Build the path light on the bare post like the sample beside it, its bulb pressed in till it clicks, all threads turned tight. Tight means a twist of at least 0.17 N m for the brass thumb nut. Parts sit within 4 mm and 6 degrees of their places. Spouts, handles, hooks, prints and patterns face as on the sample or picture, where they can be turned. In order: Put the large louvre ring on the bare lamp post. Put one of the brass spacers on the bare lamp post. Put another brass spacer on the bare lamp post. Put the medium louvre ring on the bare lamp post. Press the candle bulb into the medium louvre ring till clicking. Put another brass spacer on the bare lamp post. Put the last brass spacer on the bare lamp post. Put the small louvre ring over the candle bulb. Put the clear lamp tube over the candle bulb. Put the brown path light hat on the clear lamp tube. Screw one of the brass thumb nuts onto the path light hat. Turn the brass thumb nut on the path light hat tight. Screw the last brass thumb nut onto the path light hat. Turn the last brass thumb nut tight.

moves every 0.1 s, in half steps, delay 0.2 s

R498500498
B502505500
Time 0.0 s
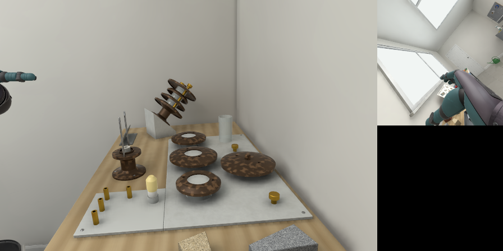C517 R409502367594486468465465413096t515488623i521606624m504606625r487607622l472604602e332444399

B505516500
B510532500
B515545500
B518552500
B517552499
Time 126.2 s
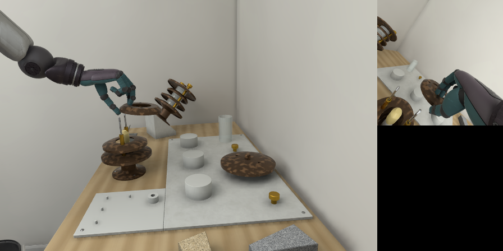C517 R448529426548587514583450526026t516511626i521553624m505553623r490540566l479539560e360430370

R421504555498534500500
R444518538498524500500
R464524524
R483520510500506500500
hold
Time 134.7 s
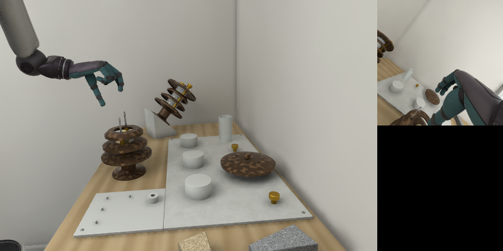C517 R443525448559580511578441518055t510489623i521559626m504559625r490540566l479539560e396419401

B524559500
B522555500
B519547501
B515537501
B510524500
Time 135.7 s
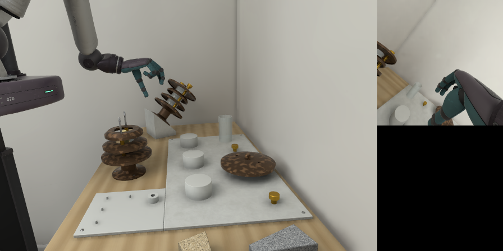C517 R467525476559580511578440518055t510489623i521559626m504559625r490540566l479539560e419419429

R500500502
hold
hold
R512504503500496504500t503512502i501515500m501516501
R531512507499492508500t505512502i502531500m502530501
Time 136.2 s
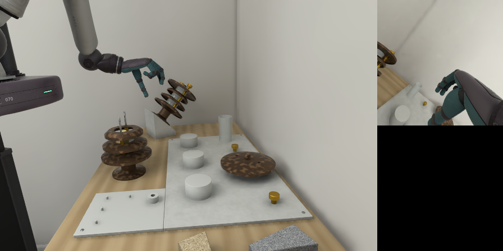C517 R467525477558580511578441518055t510489623i521559626m504559625r490540566l479539560e420419430

R560524516496484515500i502530500m502528501
R583534521494478519500m501518499
R601542527493474525500i501507499
R616548530491470527500
R622550531491468529500
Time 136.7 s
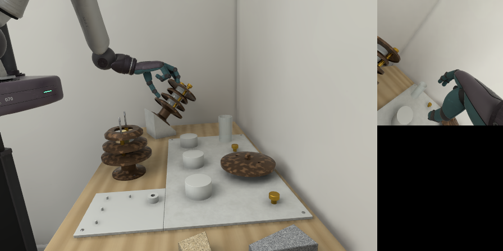C517 R480531481548587514582450529075t515501625i523592626m506591625r490540566l479539560e423422425

R624552533489468529500
R624552533487468528500
R624552533485468528500
R624552535485468526500
R622552533485468526500
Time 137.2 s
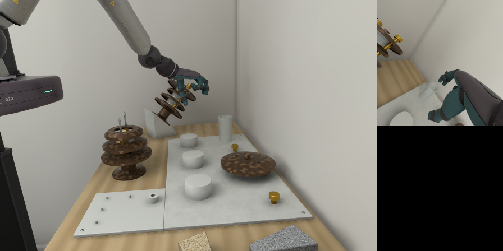C517 R506543489525596514581471552076t515501625i524593625m506592625r490540566l479539560e434434423

R612550532484470522500
R596546530486474518500
R567540521489482511500
R537534512493490507500
R515522504
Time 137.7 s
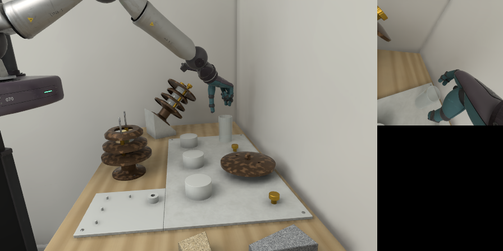C517 R529554495506600506571491570076t515501625i524593625m506592625r490540566l479539560e445457430

hold
hold
R498498498
hold
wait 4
R498506502500498500500t500503499i500495500m500495500
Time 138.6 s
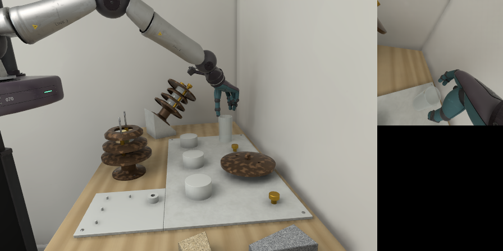C517 R531557496505600505570493571076t515501625i524593625m506592625r490540566l479539560e446462432

R498516504
R498530504t500503500i500495500m500495500
R498536504t500505500i500495500m500495500
R498534502t500506500i500495500m500495500
R496528500i500495500m500495500
R498514498t500505500i500495500m500495500
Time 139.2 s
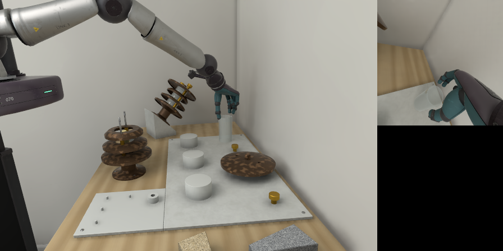C517 R531563497505600505570493572064t515506624i524585625m506585625r490540566l479539560e447467433

R496506498t500505500i500495500m500495500
Rt500505500i500495500m500495500
Rt500504500i500495500m500495500
Rt500503500i500499500m500499500
Rt500508499i499498499m500498499r500500499l500501498
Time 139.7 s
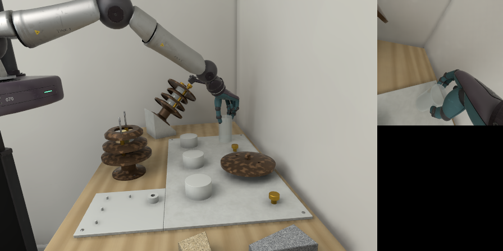C517 R531566497505600505570493571051t515512624i524578626m506577625r490540566l479539560e448468433

Rt501513499i499495500m500496499r500500497l501500497
Rt501514499m500495499l501501497
Ri500492500m500493499r500500497l501501497
Rt500513499i500491499m500492499r500500497
Rm500492498l500500498
R498496498r500500497l500500498
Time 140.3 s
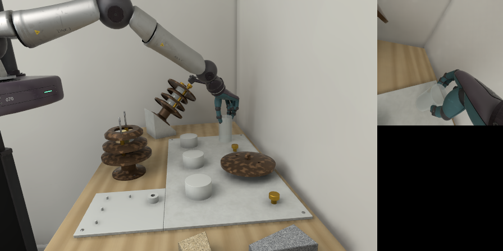C517 R531566497505600505570493571049t515514624i524579626m506578625r490540562l479540556e448468433

R498484498
R496468496t501515498i499493499m500494499r500501497l500501498
R483448488
R465438478
R441430460500502500500r499501498l500501498
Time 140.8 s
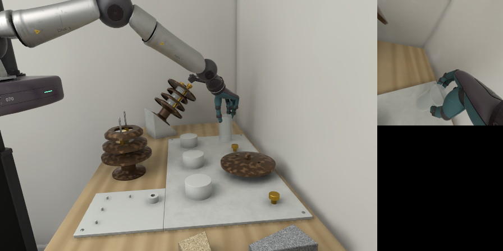C517 R531563497505600505570493572049t515513625i524578626m506577625r490541558l479541553e447465432

R424428446500504500500
R411426437
R404426434500504500500
R404426434500504500500
R404426434
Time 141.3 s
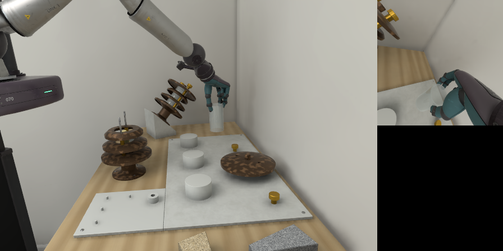C517 R518548487506600505571493570049t515513625i524578626m506577625r490542556l478542551e439441421

R404426432498504502500
R404426432498504502500
R402428432
R402430432500504502500
R402432432500504502500
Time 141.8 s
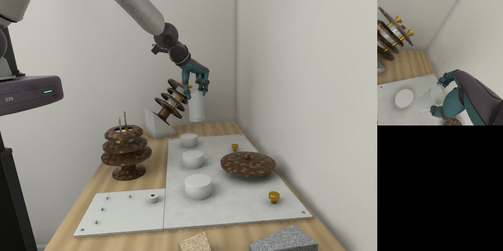C517 R497533473506600504573493568049t515513625i524578626m506577625r490542556l478542551e423421409

R402434432500504500500
R400438430498504500500
R400442430498504500500
R402450432500504502500
R409460435500504502500e388468464
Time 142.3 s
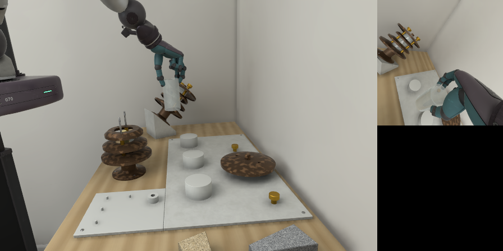C517 R477519458506600503575493566049t515513625i524578626m506577625r490542556l478542551e399407398

R413472439e396476471
R419482442t502514498r500501500e405484476
R422490446500502500500e410492471
R422496446e412498469
R422502444500504500500e412502467
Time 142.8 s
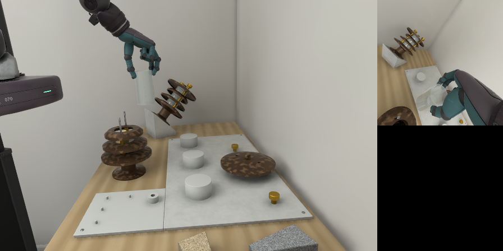C517 R458512445506600503577493564049t515513624i524578626m506577625r490542556l478542551e377402391

R432510451e432506469
R454518467e467508471
R476518482e494508479
R491512493e505504489
Re504502498
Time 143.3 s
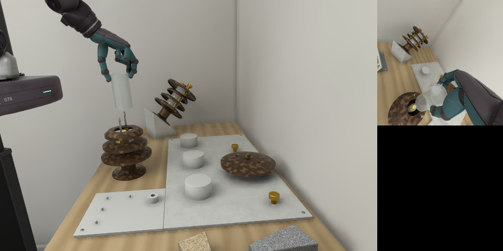C517 R444514436507600503578493562049t516513624i524578626m506577625r490543556l478542551e365403384

hold
hold
hold
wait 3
R500510500
R500522500
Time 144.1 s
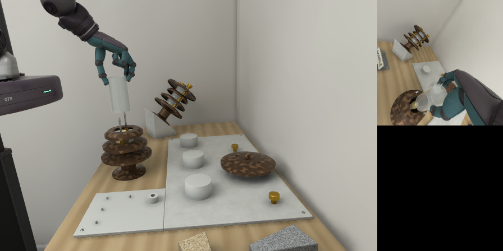C517 R444515435506600503578493563049t516513624i524578626m506577625r490543556l478542551e366403384

R498536502
R498544502
R498548502500500502500t500514498
R498548500
R498542500
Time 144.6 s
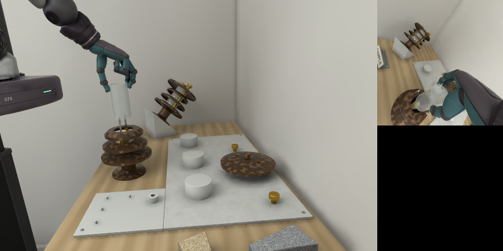C517 R444522436506600503578493562049t516513624i524578626m506577625r490543556l478542551e375406379

R496534500
R496524500
R498518500
R498514500
R498512500
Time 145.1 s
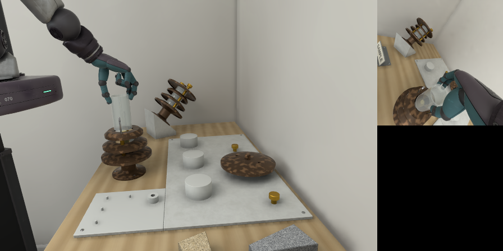C517 R444530436505600503578494562049t516513624i524578626m506577625r490543556l478542551e384411374

R498508500
hold
hold
hold
R498512500
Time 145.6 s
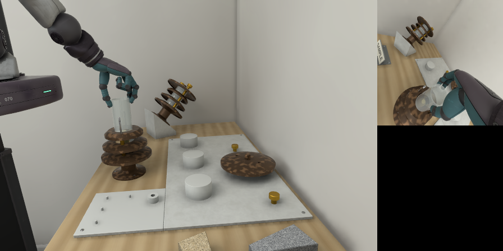C517 R444532436505600503578494562049t516513624i524578626m506577625r490543556l478542551e386412373

R498524498
R498534498
R498534498
R498528500
R496520500
R498516500
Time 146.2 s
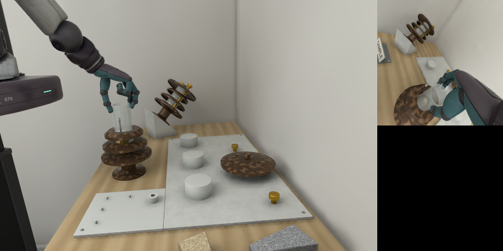C517 R444537436505600503578494562049t515513624i524578626m506577625r490543556l478542551e394418369

R496512498
R498508500
hold
R498500500
hold
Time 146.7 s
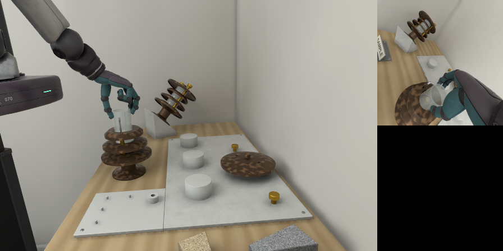C517 R444540436505600503578494562049t516513624i524578626m506577625r490543556l478542551e397420367

hold
R498514500
R498528500
R498538500
R498536500
R498530500
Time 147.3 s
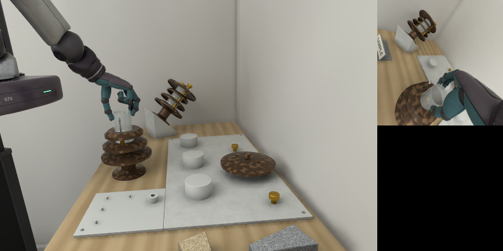C517 R444543436505600503578494562049t515513624i524578626m506577625r490543556l478542551e401424365

R498522500
R496514500
hold
hold
hold
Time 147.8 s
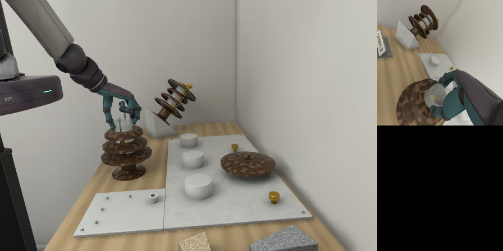C517 R444549436505600503578494562049t515513624i524578626m506577625r490543556l478542551e405430362

R498498500t500511499i499495499m500495499
R498496500t500504500i500498500m500498500
Rt500499500i500501500m500501500
Rt500497500i500503500m500503500
Rt500496500i500505500m500505500
R498498498
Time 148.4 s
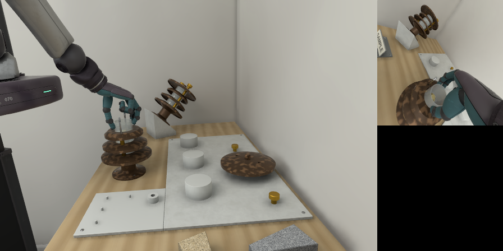C517 R444549436505600503578494562052t515511624i524579626m506578626r490543556l478542551e405429363

Rt500499500i500503500m500504500r500499502l500499501
R498496498t500498500i500504500m500505500r500497503l501497503
R498484500r500498506l500499504
R498466500r500499504l500499503
R498436500r500500503l500501504
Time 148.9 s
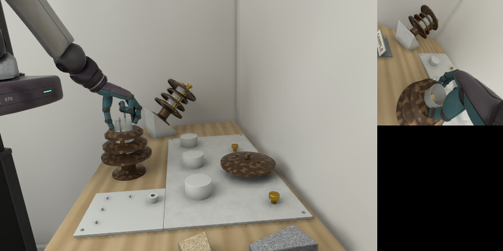C517 R444548436505600503578494562062t515508624i524585626m506585626r490540558l478540553e404428363

R504418500502500498500r500500502l501499504
R534428496501500492500r500500502l501499504
R569456491500500486500r500500502
R601494485500498482500r500500502
R615522484500498480500r500500502
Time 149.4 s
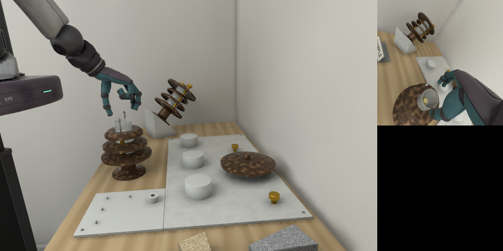C517 R447535435508600503578492562064t515507624i524587626m506587626r490540564l479539559e392417369

R619538483498498478500
R619544483498498478500
R621544483498498482500
R621544483500498486500
R621544483
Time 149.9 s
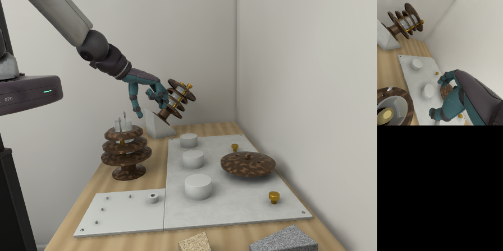C517 R472541432522598503575481564064t515507624i524587626m506587626r490540566l479539560e408432362

R621544485500498496500
R623544483500498502500
R623542485501496506500
R623542483501496512500
R625540483500498516500
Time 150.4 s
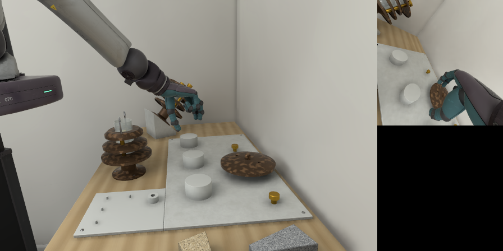C517 R499551429525597503573479565064t515507624i524587626m506587626r490540566l479539560e422447364

R625540483500498518500
R623538485500498518500e577562580
R613538486502498518500e571572581
R599536487502498516500e558578572
R569532491e544572552
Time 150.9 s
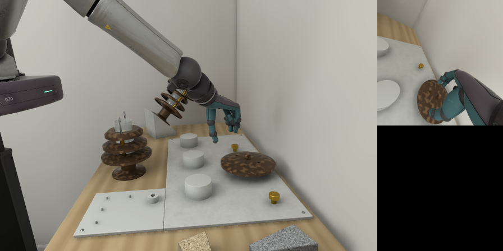C517 R526560425512599504574488567064t515507624i524587626m506587626r490540566l479539560e438459378

R539528492499500506500
R515518494
hold
hold
hold
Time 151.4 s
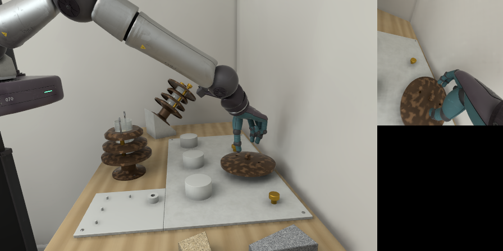C517 R538567424505600505574494567064t515507624i524587626m506587626r490540566l479539560e444469386

hold
hold
R498498498
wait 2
R496508500t500505500i500496500m500495500
R496518502
R496530502502500498500t500505500i500496500m500495500
R498536502t500504500i500495500m500495500
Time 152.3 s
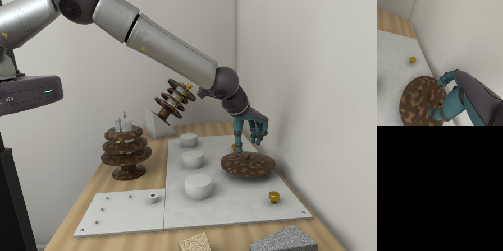C517 R538568424505600505574493567058t515510624i524584626m506583626r490540566l479539560e444470386

R498534500t500504500i500495500m500495500
R498528500t499504500i500495500m500494500
Rt499504500i500495500m500494500
R496506498t500504500i500494500m500494500
Rt500504500i500494500m500494500
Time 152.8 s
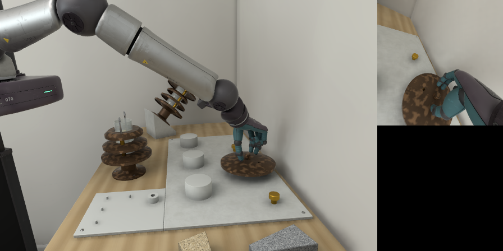C517 R538575424506600505574492567045t515516624i524577626m506575626r490540566l479539560e445476385

Rt500504500i500494500m500494500
Rt500504500i500494500m500494500
R498500500t500505500i500494500m500494500
R498500500500500500500t500505500i500494500m500494500
Rt500505500i500494500m500494500
